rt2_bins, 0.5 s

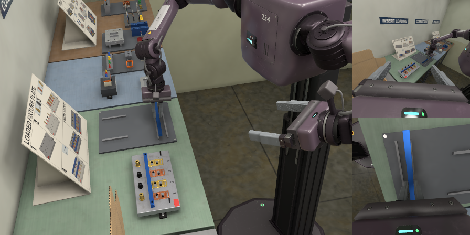R 382 -314 43, 6 -2 -100, 96 -28 6, 13. L 354 367 459, 43 -86 -29, -89 -45 3, 110. Base. Camera 781 919 991, -29 -74 -60, -91 41 -7

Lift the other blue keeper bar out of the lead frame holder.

0 173 115 141 108 60 114 255 128 128 128 128 128 128 0 128 128 128
